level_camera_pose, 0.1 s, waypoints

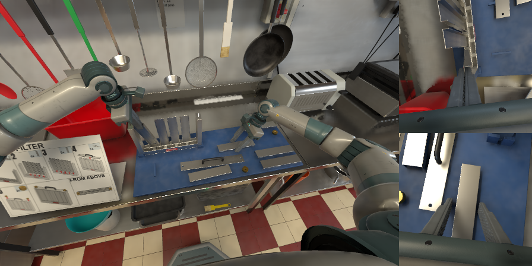R 191 678 505, -41 91 -9, -21 0 98, 56. L -247 476 454, 8 96 25, 20 23 -95, 1. Base. Head -12 49. Camera 709, 0 75 66, 100 0 0
R548669376459591491479500598056 L438619363508596525520523405001 B500500500 E500500

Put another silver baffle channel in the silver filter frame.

R548670376459591490478500598016 L437620362508596526520524405000 E501500
